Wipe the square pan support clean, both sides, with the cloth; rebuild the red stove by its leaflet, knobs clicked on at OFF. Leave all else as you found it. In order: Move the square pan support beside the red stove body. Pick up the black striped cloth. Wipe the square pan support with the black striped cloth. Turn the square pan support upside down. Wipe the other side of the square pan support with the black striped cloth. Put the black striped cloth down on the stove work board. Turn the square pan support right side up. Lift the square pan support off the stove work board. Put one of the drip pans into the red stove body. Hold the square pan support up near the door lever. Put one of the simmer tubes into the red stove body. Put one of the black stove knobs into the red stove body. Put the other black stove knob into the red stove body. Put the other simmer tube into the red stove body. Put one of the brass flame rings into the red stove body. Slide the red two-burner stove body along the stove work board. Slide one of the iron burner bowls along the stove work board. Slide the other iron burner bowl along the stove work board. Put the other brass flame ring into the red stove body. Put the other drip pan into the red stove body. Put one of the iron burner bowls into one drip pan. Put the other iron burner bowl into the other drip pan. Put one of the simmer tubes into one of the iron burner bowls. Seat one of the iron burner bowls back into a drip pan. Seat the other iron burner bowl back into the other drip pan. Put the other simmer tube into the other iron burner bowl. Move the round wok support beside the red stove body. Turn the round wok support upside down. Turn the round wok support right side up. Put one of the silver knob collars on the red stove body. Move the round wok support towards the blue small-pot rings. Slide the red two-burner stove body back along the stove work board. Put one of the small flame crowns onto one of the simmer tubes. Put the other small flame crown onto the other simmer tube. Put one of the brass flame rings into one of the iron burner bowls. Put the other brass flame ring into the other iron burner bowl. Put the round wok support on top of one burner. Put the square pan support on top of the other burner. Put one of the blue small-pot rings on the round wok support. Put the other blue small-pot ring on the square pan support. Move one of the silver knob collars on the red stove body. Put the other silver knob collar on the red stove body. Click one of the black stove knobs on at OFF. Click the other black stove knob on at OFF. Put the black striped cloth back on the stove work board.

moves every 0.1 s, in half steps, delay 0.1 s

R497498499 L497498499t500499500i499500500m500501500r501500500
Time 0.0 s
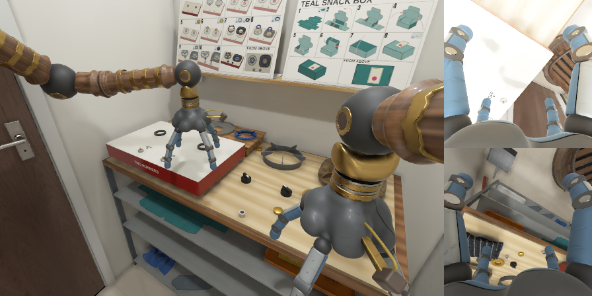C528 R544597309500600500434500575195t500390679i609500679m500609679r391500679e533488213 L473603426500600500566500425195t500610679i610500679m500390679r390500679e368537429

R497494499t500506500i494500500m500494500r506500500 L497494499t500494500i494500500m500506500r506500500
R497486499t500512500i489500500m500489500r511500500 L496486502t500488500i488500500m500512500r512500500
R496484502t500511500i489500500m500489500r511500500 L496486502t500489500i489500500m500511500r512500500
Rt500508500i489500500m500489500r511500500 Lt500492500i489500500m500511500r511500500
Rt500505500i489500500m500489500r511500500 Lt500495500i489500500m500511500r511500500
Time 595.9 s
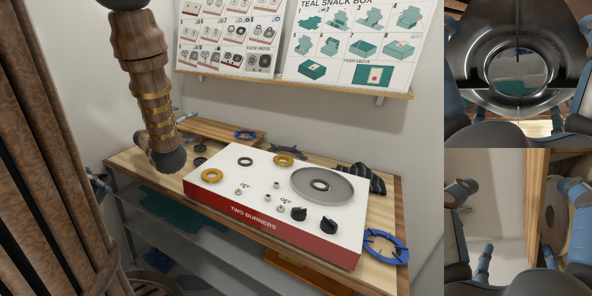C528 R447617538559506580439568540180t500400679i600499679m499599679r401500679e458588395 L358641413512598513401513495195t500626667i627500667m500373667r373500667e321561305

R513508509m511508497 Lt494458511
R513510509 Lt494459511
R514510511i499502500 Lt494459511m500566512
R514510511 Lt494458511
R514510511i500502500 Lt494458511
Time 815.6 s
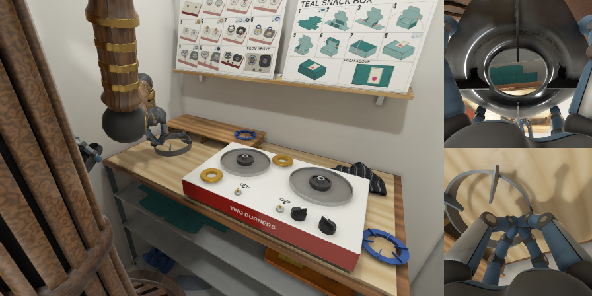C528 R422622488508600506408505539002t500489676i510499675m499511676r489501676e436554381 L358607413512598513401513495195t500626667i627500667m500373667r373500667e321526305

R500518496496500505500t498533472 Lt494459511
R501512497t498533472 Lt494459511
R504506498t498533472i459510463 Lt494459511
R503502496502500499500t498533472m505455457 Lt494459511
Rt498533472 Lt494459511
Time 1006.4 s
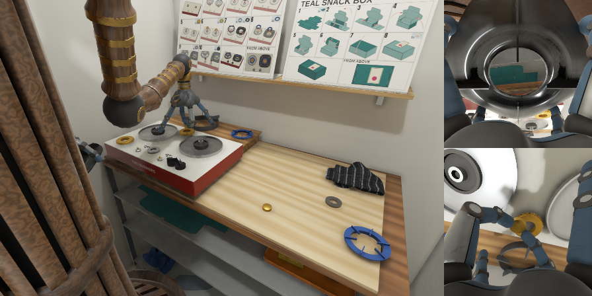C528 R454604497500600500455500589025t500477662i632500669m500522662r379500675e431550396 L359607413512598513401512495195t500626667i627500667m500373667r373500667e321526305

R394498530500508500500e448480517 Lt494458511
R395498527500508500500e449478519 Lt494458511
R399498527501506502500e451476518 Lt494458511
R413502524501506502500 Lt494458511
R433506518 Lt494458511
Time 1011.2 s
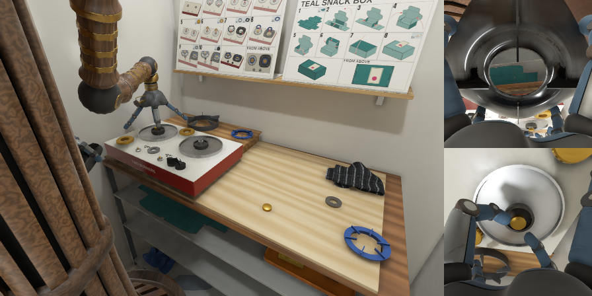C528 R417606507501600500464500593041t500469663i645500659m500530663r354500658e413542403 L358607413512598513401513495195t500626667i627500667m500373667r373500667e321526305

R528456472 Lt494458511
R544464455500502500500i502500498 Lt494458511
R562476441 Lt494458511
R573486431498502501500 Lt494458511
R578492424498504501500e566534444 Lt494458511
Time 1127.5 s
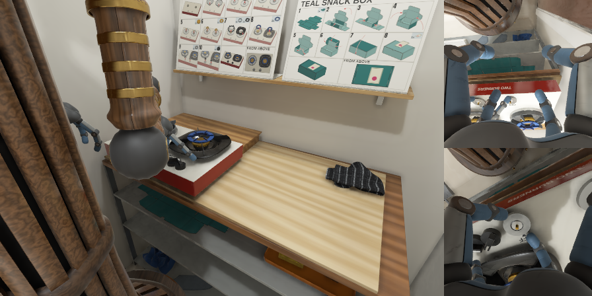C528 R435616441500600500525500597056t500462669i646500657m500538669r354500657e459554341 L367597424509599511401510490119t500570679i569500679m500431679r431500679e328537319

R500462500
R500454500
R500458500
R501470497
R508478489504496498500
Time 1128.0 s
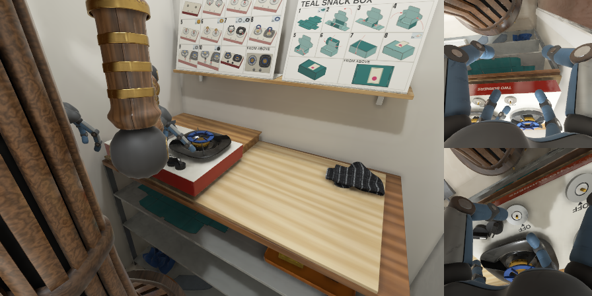C528 R435605441500600500525500597056t500462669i646500657m500538669r354500657e459554342 L367597425509599511401510490119t500570679i569500679m500431679r431500679e328537319

R516482483507490496500
R526478471512482494500
R534472465516478492500
R530476467514480493500
R521484476510486493500
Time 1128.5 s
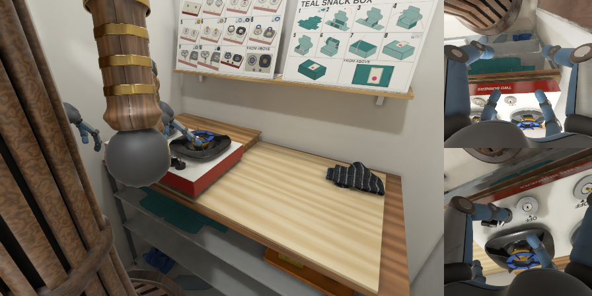C528 R441599435504599510512489599056t500462669i646500657m500538669r354500657e463551331 L367597424509599511401510490119t500570679i569500679m500431679r431500679e328537319

R512492489
R504496498502498499500
hold
hold
hold
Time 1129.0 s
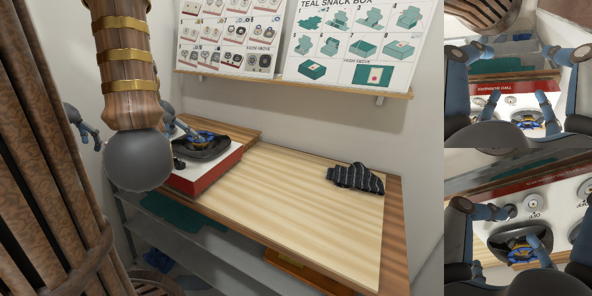C528 R444597433506599514506485599056t500462669i646500657m500538669r354500657e465548325 L367597424509599511401510490119t500570679i569500679m500431679r431500679e328537319

hold
R498500501
R498502501
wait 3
Rt500496502i498500502m500504502r502500502
Rt500480509i490500508m500519509r510500508
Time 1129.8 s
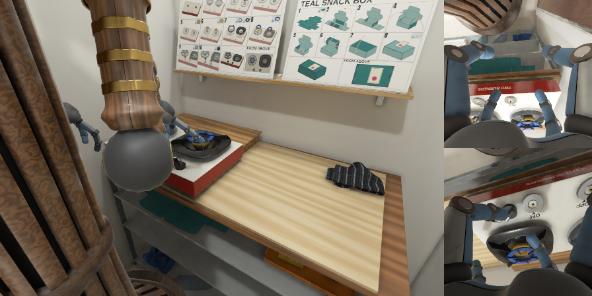C528 R443598433506599514506486599056t500462669i646500657m500538669r354500657e465548325 L367597424509599511401510490119t500570679i569500679m500431679r431500679e328537319

Rt500455514i477500516m500545514r523500516
Rt500441507i470500518m500560508r531500518
Rt500456500i474500513m500548500r526500513
Rt500476497m500530496
Rt500487497m500513497
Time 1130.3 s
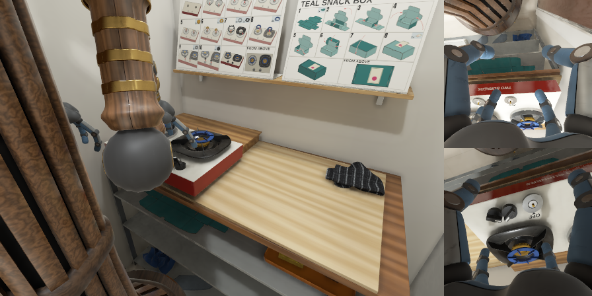C528 R443598433506599514506486599183t500398681i614500677m500601681r386500677e465548325 L367597424509599511401510490119t500570679i569500679m500431679r431500679e328537319

Ri498500501
Rt500496499
Rt500501500
Rt500512500i493500500m500495500r507500500
Rt500513500i488500500m500489500r512500500
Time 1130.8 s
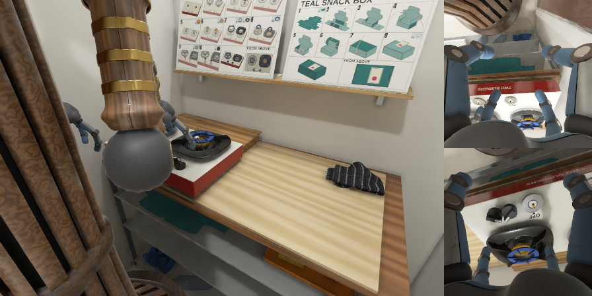C528 R443598433506599514506486599195t500390679i610500679m500609679r390500678e465548325 L367597424509599511401510490119t500570679i569500679m500431679r431500679e328537319

R502500499t500511500i488500500m500488500r512500500
R504500498500498500500t500507500i489500500m500489500r512500500
R504500498497496499500t500505500i489500500m500489500r512500500
R504500500497496499500t500504500i489500500m500489500r512500500
R506500499498496501500t500505500i489500500m500489500r512500500
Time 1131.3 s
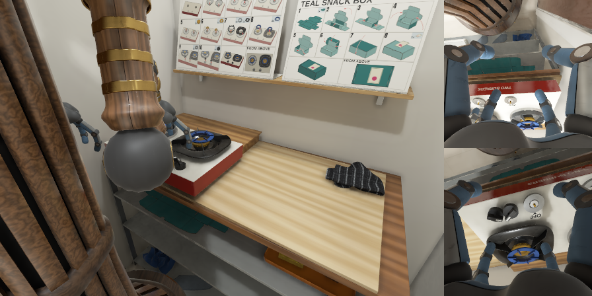C528 R444598433506599513504487599165t500407679i590500679m500591679r410500679e465548325 L367597424509599511401510490119t500570679i569500679m500431679r431500679e328537319

R506500499498496501500t500507500i488500500m500489500r513500500
R506500499t500508500i488500500m500489500r513500500
R506500499499496498500t500509500i488500500m500489500r512500500
R506500499497496499500t500509500i488500500m500488500r512500500
R506500499498496501500t500509500i488500500m500488500r512500500
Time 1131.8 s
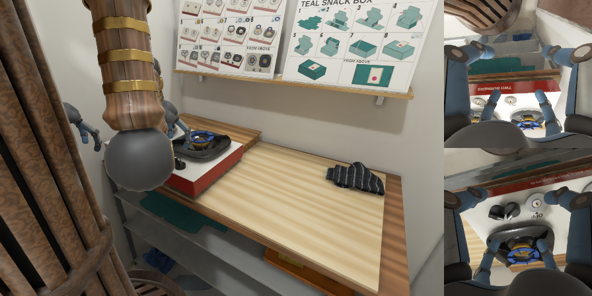C528 R446598433505599512501488599136t500418679i572500679m500574679r429500679e466548325 L367597424509599511401510490119t500570679i569500679m500431679r431500679e328537319

R504502500t500509500i488500500m500488500r512500500
R504502498498498501500t500509500i488500500m500488500r512500500
R505500497497496499500t500511500i488500500m500488500r512500500
R506500499497496499500t500512500i488500500m500488500r512500500
R506502499498496501500t500512500i487500500m500487500r512500500
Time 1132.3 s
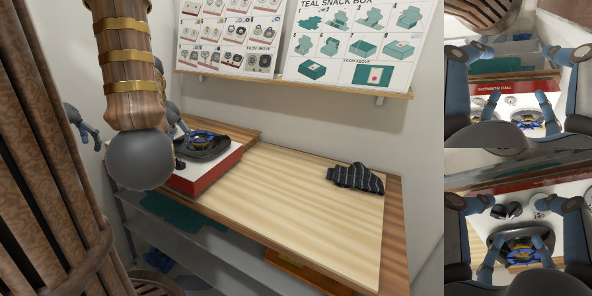C528 R447598433505599510498490599102t500434679i554500679m500556679r447500679e466549326 L367597424509599511401510490119t500570679i569500679m500431679r431500679e328537319

R504506500496498502500t500512500i489500500m500488500r505500500
R504508500494498501500t500513500i494500500m500494500r505500500
R504510500494500501500t500513500i497500500m500495500r503500500
R503512501495500503500t500504499i493500498m500493498r507500499
R503514501493500504500t500515494i476500490m500475490r524500490
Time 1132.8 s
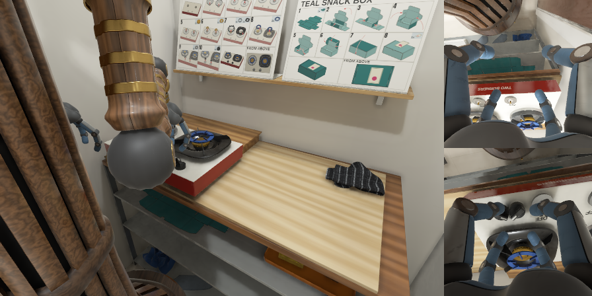C528 R449601433503600506496494600069t500454679i542500679m500543679r457500679e465549328 L367597424509599511401510490119t500570679i569500679m500431679r431500679e328537319

R503512501493500504500t500502500i499500500m500499500r501500500
R504510500495500503500t500510497i491500496m500490496r510500496
R503508501496500502500t500497503i513500505m500513505r488500505
R500506500496500502500
hold
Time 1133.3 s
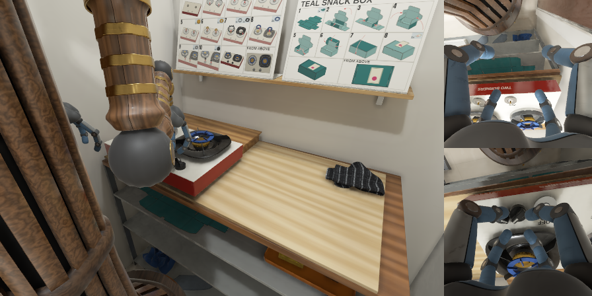C528 R450604433500600501496499600054t500461678i535500677m500535677r465500677e464550331 L367597424509599511401510490119t500570679i569500679m500431679r431500679e328537319

Rm500504501
Rt500499500
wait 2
R500510500
R500518500
R500516500
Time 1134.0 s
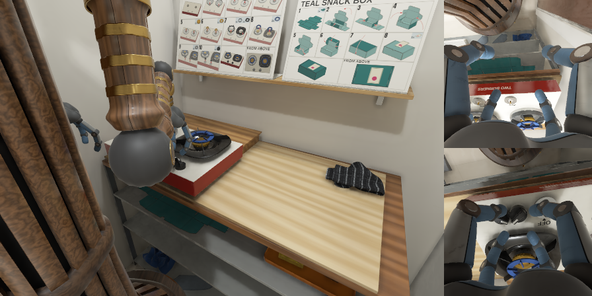C528 R450605433500600500496500600064t500458679i541500679m500541679r459500679e464551331 L367597424509599511401510490119t500570679i569500679m500431679r431500679e328537319

R498512501
R498514501
R500518500
R499516498
R499510498t500503500i497500500m500497500r503500500
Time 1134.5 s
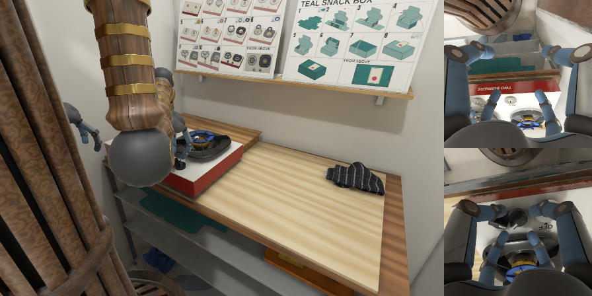C528 R450609433500600500496500600064t500458679i541500679m500541679r459500679e464551331 L367597424509599511401510490119t500570679i569500679m500431679r431500679e328537319

R500506500t500505500i495500500m500495500r505500500
R500502500t500505500i495500500m500495500r505500500
Rt500505500i495500500m500494500r505500500
Rt500505500i495500500m500494500r505500500
Rt500505500i494500500m500494500r505500500
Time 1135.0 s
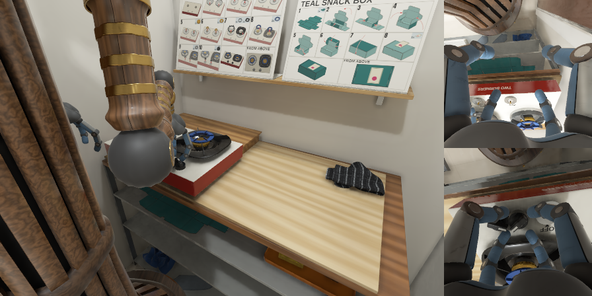C528 R450611433500600500496500600053t500464679i536500679m500536679r464500679e464550331 L367597424509599511401510490119t500570679i569500679m500431679r431500679e328537319

Rt500505500i494500500m500494500r505500500
Rt500505500i494500500m500494500r506500500
Rt500505500i494500500m500494500r506500500
Rt500505500i494500500m500494500r506500500
Rt500505500i499500499m500494499r501500499
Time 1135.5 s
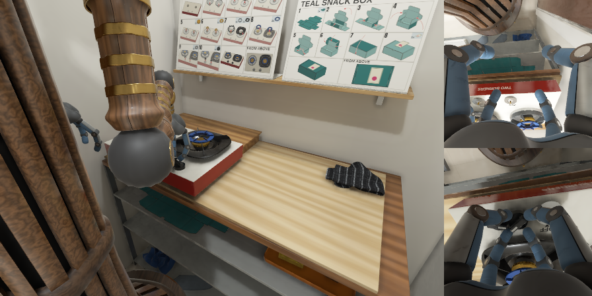C528 R450611433500600500496500600035t500472679i528500680m500527679r471500680e464550331 L367597424509599511401510490119t500570679i569500679m500431679r431500679e328537319

Rt500505500m500494500
Rt500505500m500494500
Rt500505500m500500499
Rt500505500
Rt500503498i495500498m500493497r505500498
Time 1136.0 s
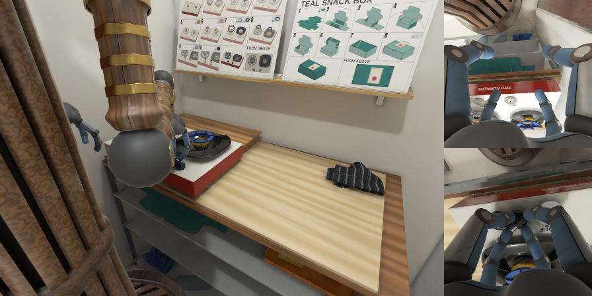C528 R450611433500600500496500600023t500479679i529500679m500522680r471500679e464550331 L367597424509599511401510490119t500570679i569500679m500431679r431500679e328537319

Rt500508495i486500494m500483493r513500494
Rt500513492i479500490m500475488r521499490
Rt500515491i478500488m500474485r522500488
hold
hold
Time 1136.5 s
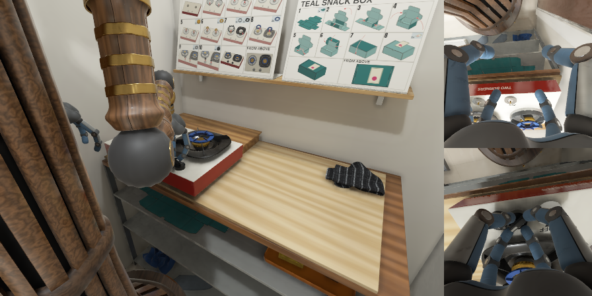C528 R450611433500600500496500600022t500480679i527500679m500522680r473500678e464550331 L367597424509599511401510490119t500570679i569500679m500431679r431500679e328537319

Rr521500489
R499498498
R499492498
R500484500
R500472500
R500464500
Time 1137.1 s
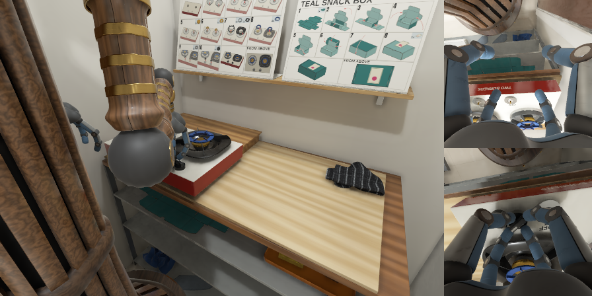C528 R450609433500600500496500600022t500480679i527500679m500522680r473500678e464550331 L367597424509599511401510490119t500570679i569500679m500431679r431500679e328537319

R500470500
R498478501
R491490505499494498500
R482496509499488498500
R467500519500478500500
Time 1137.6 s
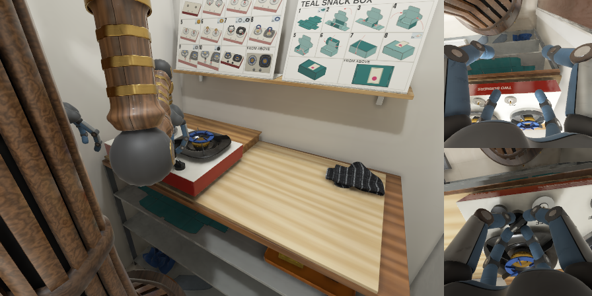C528 R448603434501600500493500600022t500480679i527500679m500522680r473500678e464551332 L367597424509599511401510490119t500570679i569500679m500431679r431500679e328537319

R452500529500468500500
R440498537500458500500
R432498544500452500500
R429500545500450500500
R428498544501450502500
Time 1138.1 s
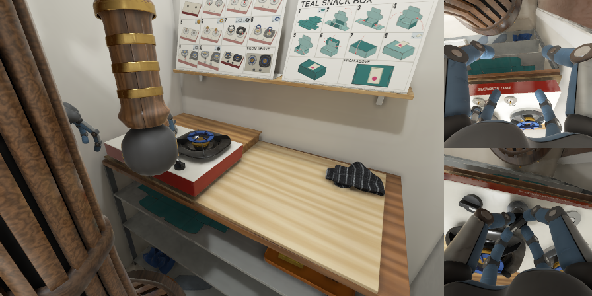C528 R434603443501600500458500591022t500480679i527500679m500522680r473500678e463554344 L367597424509599511401510490119t500570679i569500679m500431679r431500679e328537319

R430498543501450502500
R430498543500452500500
R433500541500458500500
R439502538501464502500
R449502533501476502500
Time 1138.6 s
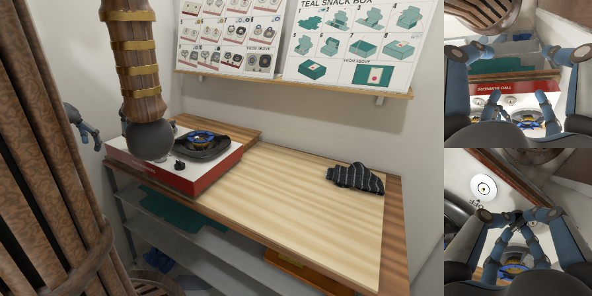C528 R415603455501600500424501565022t500480679i527500679m500522680r473500678e457556362 L367597425509599511401510490119t500570679i569500679m500431679r431500679e328537319

R459502525501486502500
R474504515
R486504507
R494500501
hold
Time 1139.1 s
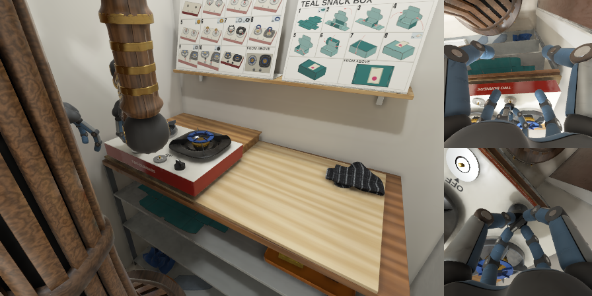C528 R407604461500600500418500557022t500480679i527500679m500522680r473500678e453556371 L367597425509599511401510490119t500570679i569500679m500431679r431500679e328537319

hold
hold
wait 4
R502500499500498500500
R502502499
R499506498
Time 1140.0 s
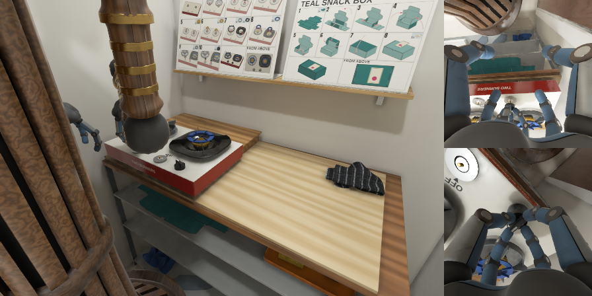C528 R407604461500600500418500557022t500480679i527500679m500522680r473500678e453556371 L367597425509599511401510490119t500570679i569500679m500431679r431500679e328537319

R499510498
R501512497
R501512497
R501512497
R501512497
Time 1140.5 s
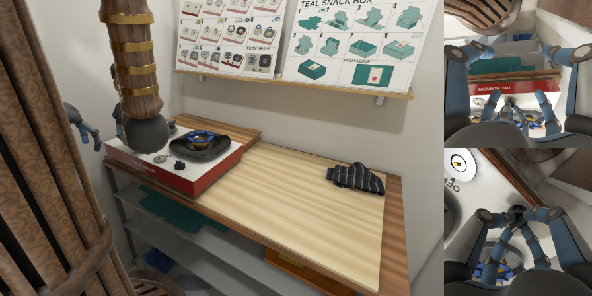C528 R406607461500600500417500556022t500480679i527500678m500522680r473500678e453556370 L367597425509599511401510490119t500570679i569500679m500431679r431500679e328537319

R502512499
R502508499
hold
R503506496
hold
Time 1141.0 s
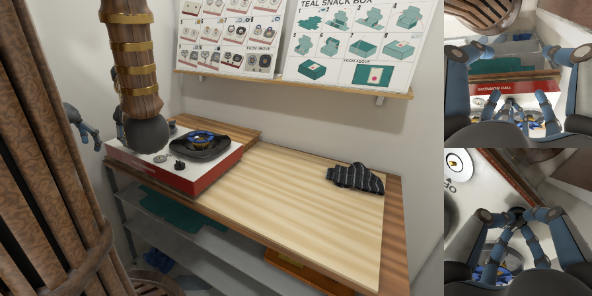C528 R406609461500600500417500556023t500479679i527499678m500521680r473500678e453556370 L367597424509599511401510490119t500570679i569500679m500431679r431500679e328537319

hold
R502508499499500498500
R502510499
R501514497
hold
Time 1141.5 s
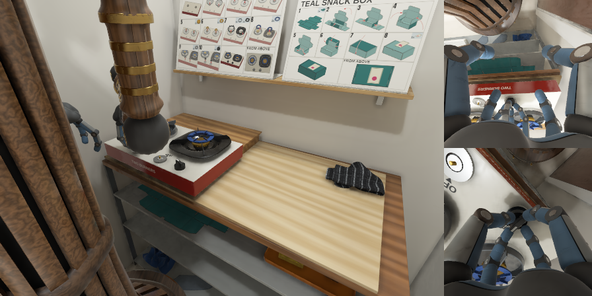C528 R406609461500600500417500556023t500479679i527499678m500521680r473500678e453556370 L367597424509599511401510490119t500570679i569500679m500431679r431500679e328537319

hold
R504518498
R502520499
R504520498
R504522498
hold
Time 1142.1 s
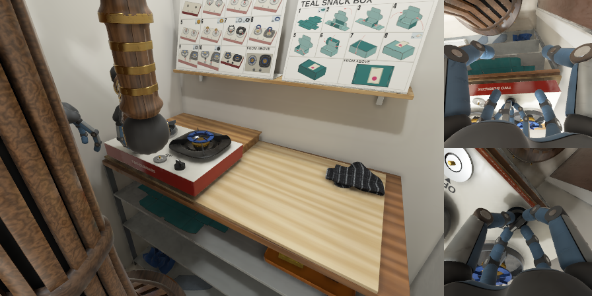C528 R406609461500600501417500556023t500479679i527499678m500521679r473499678e453556370 L367597424509599511401510490119t500570679i569500679m500431679r431500679e328537319

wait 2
R504518498
R504514498
R502508499
R502502499
R502498499
R502494499
R502492499
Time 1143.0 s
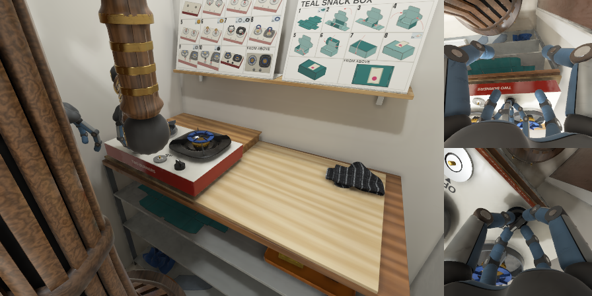C528 R406609461500600500417500556023t500479679i527499678m500521679r473499678e453557370 L367597425509599511401510490119t500570679i569500679m500431679r431500679e328537319

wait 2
R502494499t500526484i465501478m500462474r534501478
Rt500537473i451501461m500448455r549501461
R502496499t500539471i449501458m500446452r551501459
Rt500531479i459501471m500456466r541500471
Rt500511494i485501492m500483491r515500492
Rt500499500i501500500m500501500r499500500
Rt500498500i501500500m500502500r498500500
R501498497t500497500i501500500m500503500r498500500
Rt500497500i501500499m500503500r498500500
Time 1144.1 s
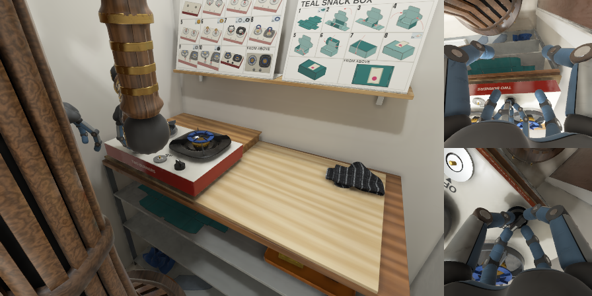C528 R406609461500600500418500557025t500478679i529499679m500522679r472499678e453556370 L367597425509599511401510490119t500570679i569500679m500431679r431500679e328537319

R501500497500498500500t500493500i505500499m500507500r495500500
Rt500488500i512501499m500513499r489500500
Ri509501500r492500500
Ri504501501r496500500
R501496497i498501501r501500500
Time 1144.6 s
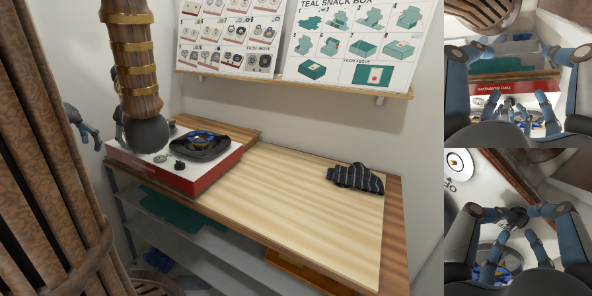C528 R406609461500600500417500556050t500465679i539499678m500534678r462499678e453556370 L367597425509599511401510490119t500570679i569500679m500431679r431500679e328537319

R501486497
R499474498
R499468498
R503468496i499500500
R512480492500504500500
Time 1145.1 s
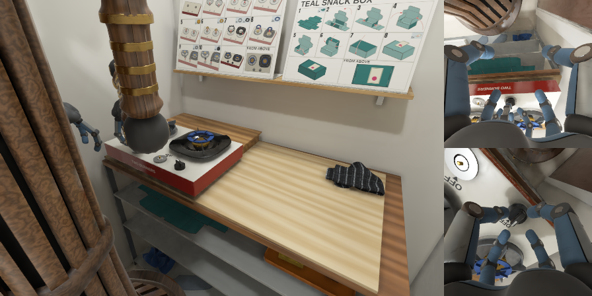C528 R406603461500600500417500556052t500464679i536500679m500536678r464499678e453556371 L367597425509599511401510490119t500570679i569500679m500431679r431500679e328537319

R521492485500508500500
R539500471500514500500
R558500459500520500500
R575500448500526500500
R586500440500530500500
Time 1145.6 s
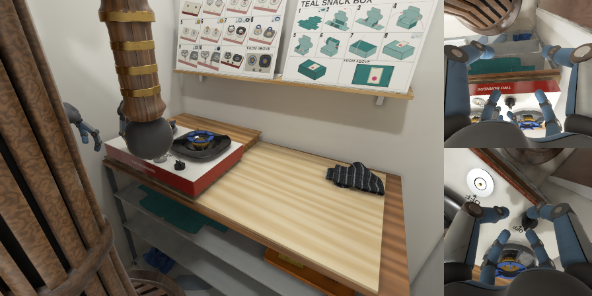C528 R416602454500600500425500566053t500464679i536500679m500536679r464499678e457557363 L367597425509599511401510490119t500570679i569500679m500431679r431500679e328537319

R590500438499532498500e540490421
R590500438499532498500
R588500439499532498500
R586500440499530498500
R579502444499526498500
